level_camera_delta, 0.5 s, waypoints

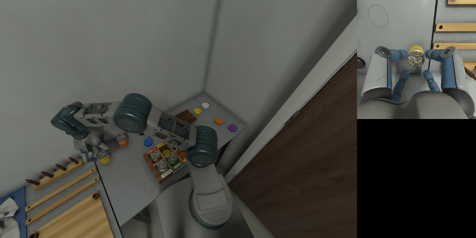R -412 654 326, 0 100 0, -99 0 15, 62, tips 0 -41 157, 41 0 157, 0 40 158, -40 0 157. Base. Camera 756, 0 77 64, 100 0 0

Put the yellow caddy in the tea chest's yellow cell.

R499530500500500500500t500500500i500500500m500500500r499500500 B500500500
